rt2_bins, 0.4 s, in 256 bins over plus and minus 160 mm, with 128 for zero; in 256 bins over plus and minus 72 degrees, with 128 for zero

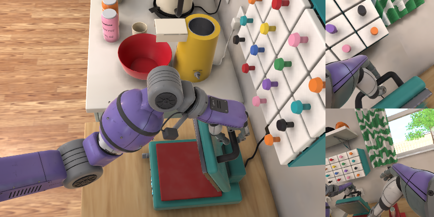R 437 35 376, 41 74 -53, 91 -27 33, 96, tips 15 -12 123, 21 106 124, 4 106 125, -13 107 122. L 670 298 251, 37 -12 -92, -92 11 -39, 6, tips 16 -30 124, 16 -57 124, 6 -45 65, -10 -42 58. Camera 432 19 838, 12 53 -84, 99 -10 8

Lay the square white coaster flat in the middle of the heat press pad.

0 128 128 128 128 128 128 0 128 128 128 128 128 128 128 128 128 128 128 128 110 130 162 127 117 128 150 128 139 128 128 115 129 128 130 133 128 129 132
